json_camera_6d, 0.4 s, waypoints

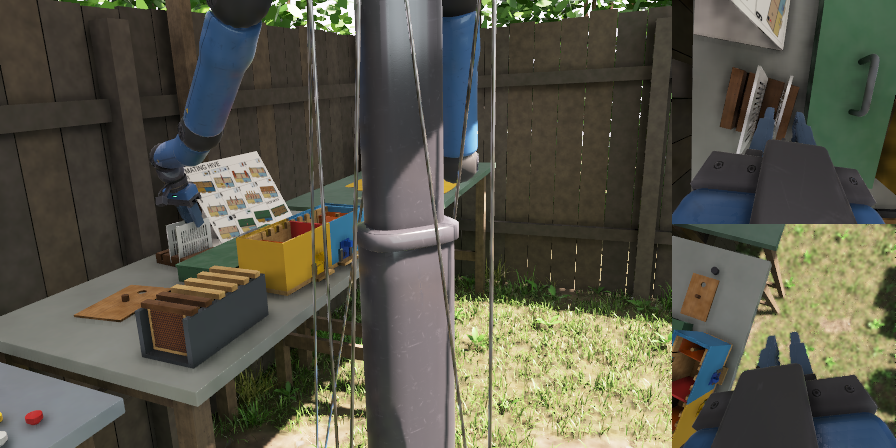R 342 -260 1576, 4 69 73, 100 -6 0, 19. L -426 -8 1630, 24 80 55, 87 8 -49, 28. Base. Camera 505, -6 -97 -25
{"right": {"position": [0.342, -0.260, 1.576], "rotation": [-0.040, -0.726, 0.687, 0.998, -0.058, -0.004], "gripper": 0.019}, "left": {"position": [-0.426, -0.008, 1.630], "rotation": [0.440, -0.589, 0.678, 0.867, 0.080, -0.492], "gripper": 0.028}, "base": [0.000, 0.000, 0.000]}

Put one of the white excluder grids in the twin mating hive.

{"right": {"position": [0.342, -0.260, 1.576], "rotation": [-0.040, -0.727, 0.685, 0.998, -0.058, -0.003], "gripper": 0.019}, "left": {"position": [-0.426, -0.008, 1.630], "rotation": [0.440, -0.588, 0.678, 0.867, 0.081, -0.492], "gripper": 0.003}, "base": [0.000, 0.000, 0.000]}
